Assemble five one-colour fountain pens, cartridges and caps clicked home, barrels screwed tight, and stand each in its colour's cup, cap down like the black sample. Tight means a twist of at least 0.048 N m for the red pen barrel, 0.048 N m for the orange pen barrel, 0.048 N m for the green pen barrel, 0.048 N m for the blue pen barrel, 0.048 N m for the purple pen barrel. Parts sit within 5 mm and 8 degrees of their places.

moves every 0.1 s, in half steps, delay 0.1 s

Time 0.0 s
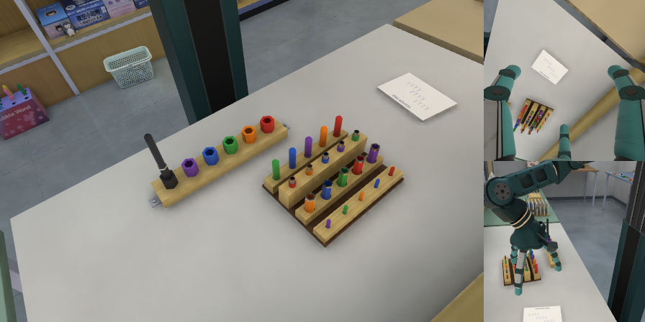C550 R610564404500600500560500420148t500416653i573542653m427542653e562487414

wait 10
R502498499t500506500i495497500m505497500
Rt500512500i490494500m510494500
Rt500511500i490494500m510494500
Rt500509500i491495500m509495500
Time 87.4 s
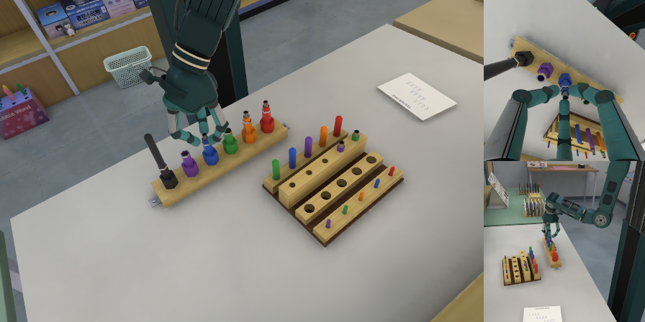C550 R469607360500600500582500557021t500481652i517510653m484509653e483562435

R502486499
R502464496
R507442489
R523440464
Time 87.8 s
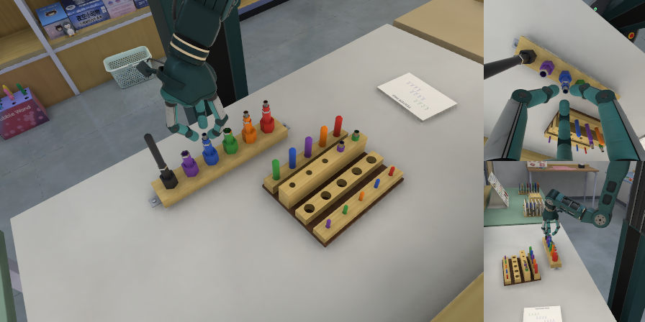C550 R469600359500600500582500557021t500481652i516509652m484509653e483561432

R542456441
R569482439502502499500
R591504454
R603518482500502500500
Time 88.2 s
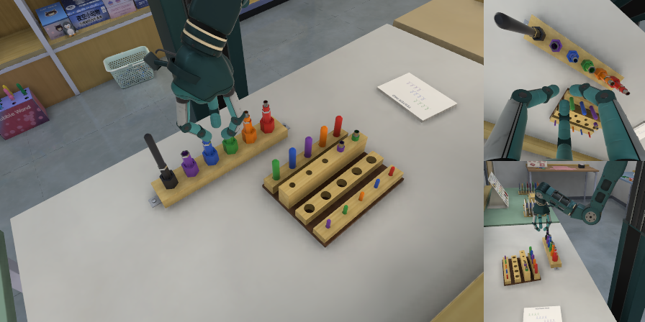C550 R483595348500600501583500556021t500481652i516509652m484509653e488558419

R607522505
R608524519
R606524520499502498500
R605526518
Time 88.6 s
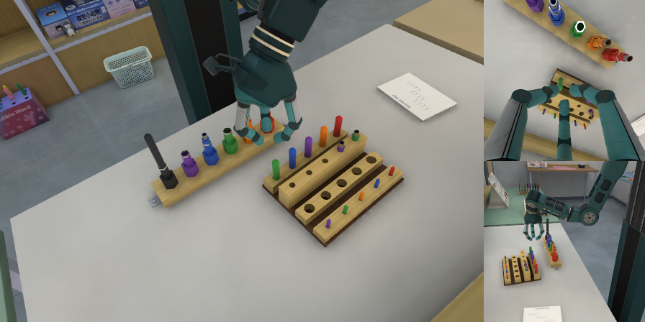C550 R506600350499600500583500555021t500481652i516509652m484509653e495557419

R604526516
R601526515502502499500
R594524515
R578526515
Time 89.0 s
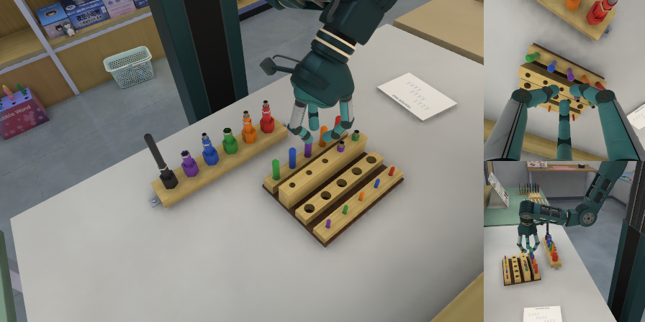C550 R527606354499600500584500554021t500481652i516509652m484509653e504555417

R558524513
R531518505
R510510501
R500504500
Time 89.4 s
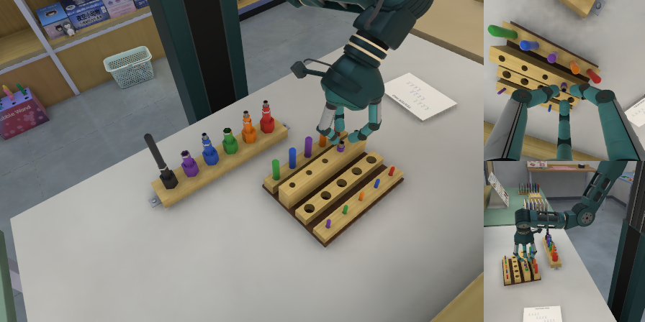C550 R535610355500600500584500554021t500481652i516509652m484509653e508553416

R500502500
hold
hold
hold
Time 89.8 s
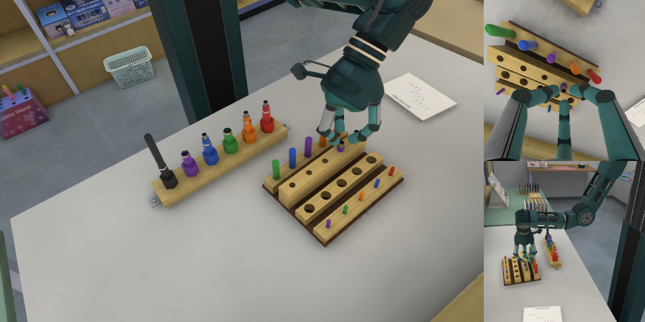C550 R535610355500600500584500554021t500481652i516509652m484509653e508553416

R499508498
R499518498
R500524500
R500524500t500503500i498499500m503499500
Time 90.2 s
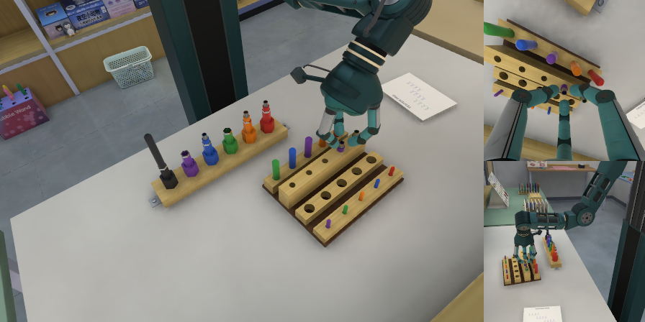C550 R535613355500600500584500554021t500481652i516509652m484509653e508553415

R500518500t500505500i496498500m504497500
R500510500
Rt500505500i496498500m505497500
Rt500505500i496498500m505497500
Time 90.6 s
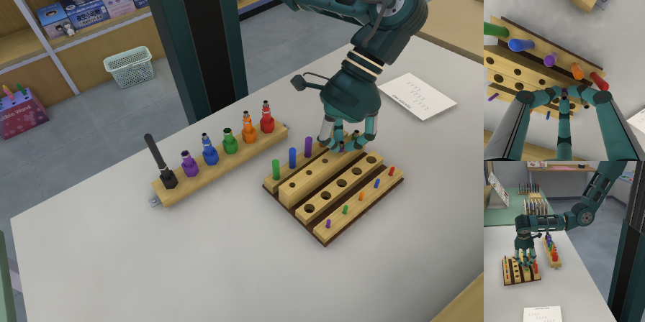C550 R535616355500600500584500554012t500486652i513507652m488507653e508553415

Rt500505500i496498500m505497500
Rt500499500i496497500m500500499
Rt500504498i496498498m506497497
Rt500507496i493496495m509495494
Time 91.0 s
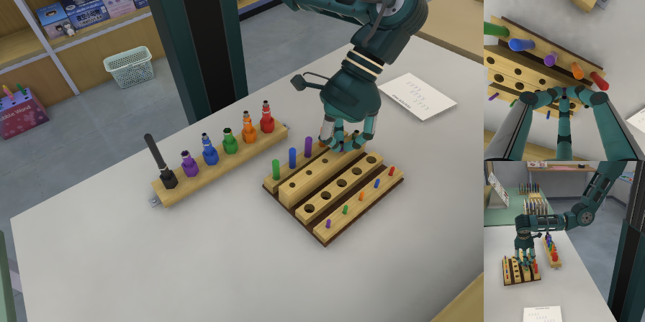C550 R535616355500600500584500554008t500488653i510506653m489506653e508553415

Ri494497496
Rt500507497i493496496m509494495
Rt500508497i492495496m510494495
Rt500508496i491495495m511493494
Rt500509495i490494494m512493493
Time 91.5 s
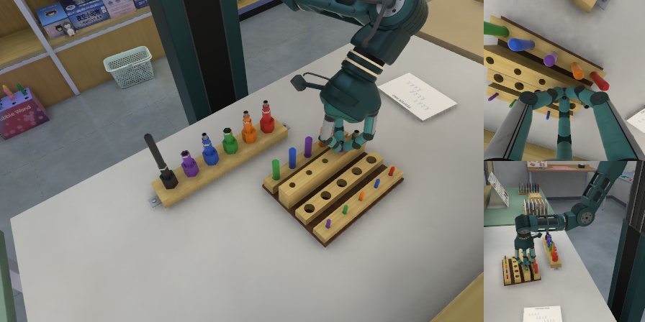C550 R535616355500600500584500554006t500489653i510506652m490506653e508553415

R500496500
R500470500500496500500
R498440501498492501500
R497420502498490501500
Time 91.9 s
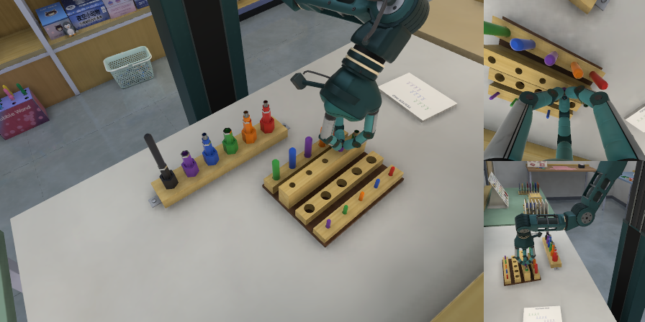C550 R535611355500600500583500556005t500490652i510506652m490506652e508554416

R493414500500490500500t500510495i488493493m514492492
R478414499502492499500t500511494i486492491m515491491
R460420498503498501500t500513493i485491490m516490489
R432438498501508502500m516490490
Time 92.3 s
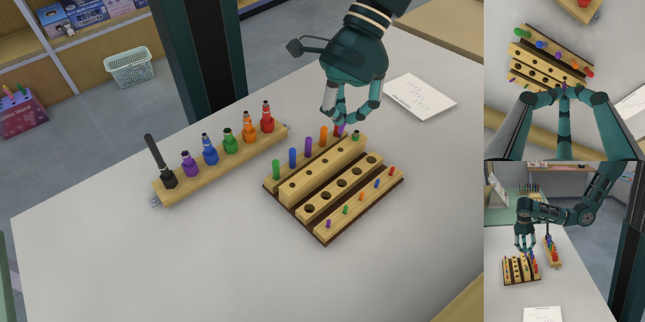C550 R532593355500600500579500561005t500490652i509505652m491505652e506554416

R411460498500516500500m516490490
R398484499500520500500m516490490
R395500498501524502500
R393510499501528502500
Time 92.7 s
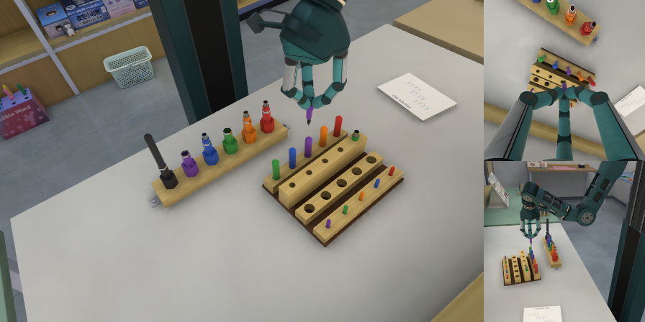C550 R513586355501600500586500551004t500490652i509505652m491505652e498556417

R392512498501528502500
R392512498501528502500
R392514498501528502500
R392514498498528501500
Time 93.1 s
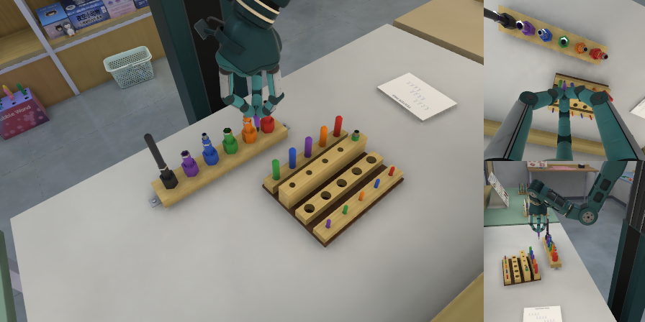C550 R490589354500600501595499532004t500490652i509505652m491505652e490558418

R395512498498526501500
R401514500499526503500
R408516497501524502500
R426520496501518502500
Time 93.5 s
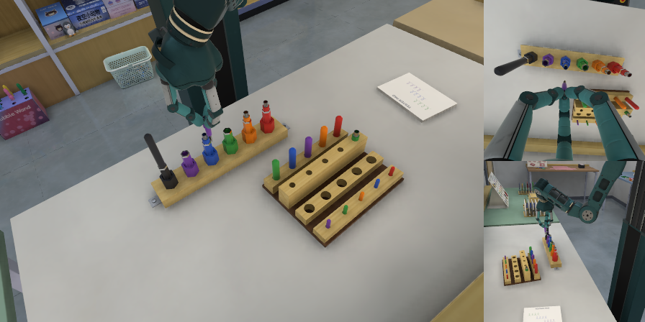C550 R468592354500600500599499513004t500490652i509505652m491505652e483558417

R446522499499514503500
R470516501
R491506501t500509496i490494495m511493494
Rm511493494
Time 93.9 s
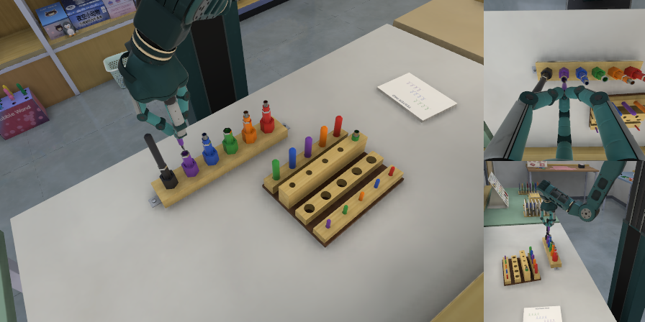C550 R458596353500600500600500505004t500490652i509505652m491505652e481557417

Ri490494494m511492493
Rm511492493
hold
hold
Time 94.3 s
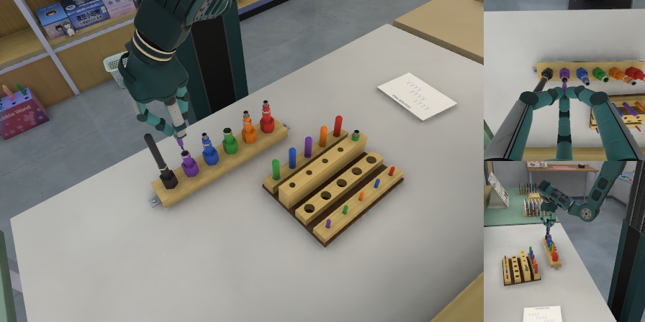C550 R458596353499600500600501505005t500490652i509505652m491505653e481557417

R502508499
R503516498t500509495m511492493
R503522498m511492493
R502524499m511492493
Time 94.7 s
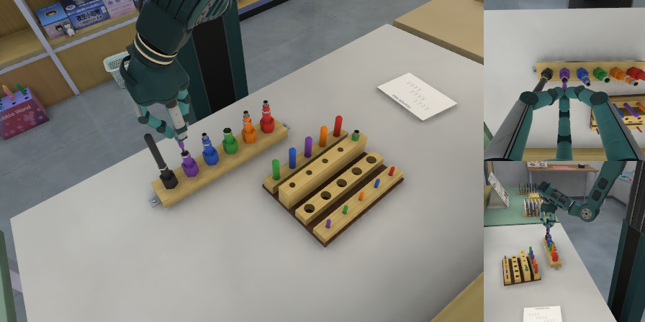C550 R459598353499600500600501505005t500490652i509505652m491505653e481558417

R500532500499500498500m511492493
R498538501m511492493
R498534501m511492494
R500528500m511492494
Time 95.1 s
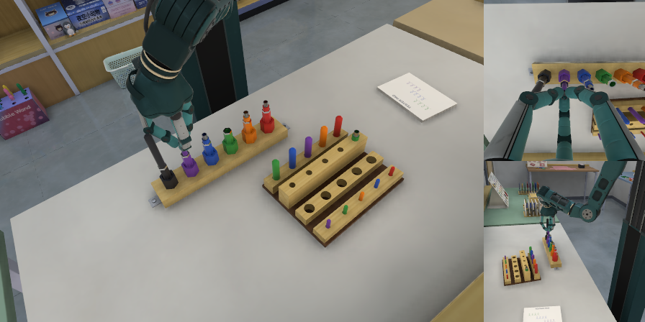C550 R459605353500600500600500505005t500490652i509505652m491505653e481558419

R500522500m511492493
R500516500m511492493
R501516502t500510495i489493493m512491492
R501520502t500511495i489493494m513491492
